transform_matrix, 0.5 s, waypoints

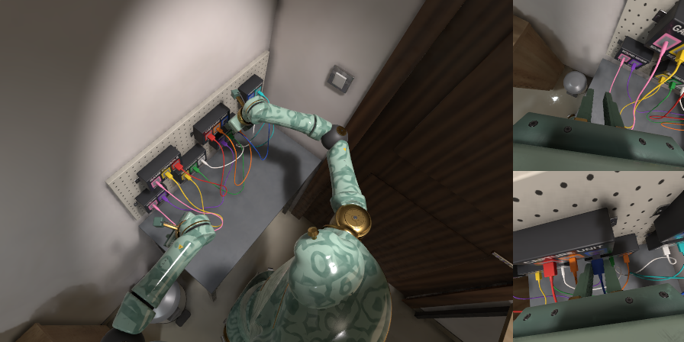R 599 -366 1139, 51 -2 -86, -5 -100 0, 20. L 477 82 1151, 49 9 -87, 17 -99 0, 19. Base. Camera 198 195 2103, 19 -42 -89, -81 -58 11
right matrix: 0.857 -0.046 0.514 0.599 -0.042 -0.999 -0.020 -0.366 0.514 -0.005 -0.858 1.139; gripper: 0.020
left matrix: 0.857 0.172 0.485 0.477 0.148 -0.985 0.088 0.082 0.493 -0.004 -0.870 1.151; gripper: 0.019
base: 0.000 0.000 0.000

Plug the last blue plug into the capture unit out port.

right matrix: 0.771 -0.047 0.635 0.602 -0.040 -0.999 -0.025 -0.367 0.635 -0.006 -0.772 1.137; gripper: 0.000
left matrix: 0.857 0.172 0.486 0.477 0.147 -0.985 0.088 0.082 0.494 -0.004 -0.869 1.151
base: 0.000 0.000 -0.001
